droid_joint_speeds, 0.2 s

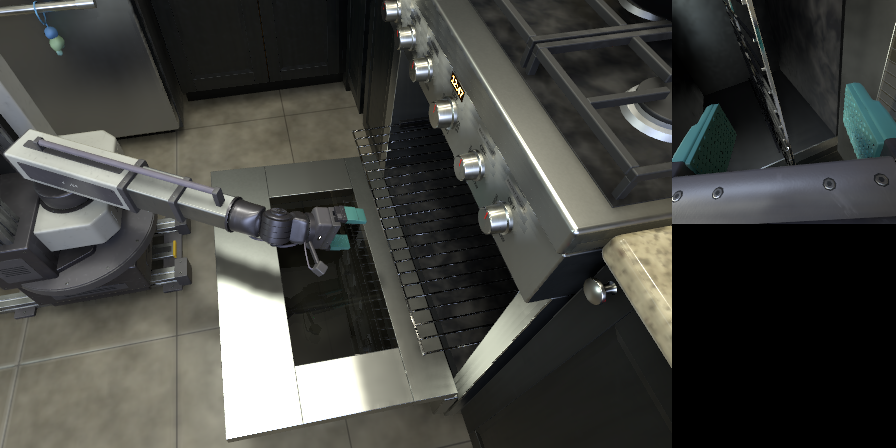R joints 30 102 102 54 -36 30, 743 -305 426, 94 1 -34, -34 0 -94, 94. Torso joints 19. Base. Camera 588 -881 1304, 11 56 -82, 98 -20 0

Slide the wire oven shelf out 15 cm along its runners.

[0.11, -0.049, -0.049, 0.15, -0.07, -0.17, 0.00, -0.002, 0.000, 0.000, 0.00]
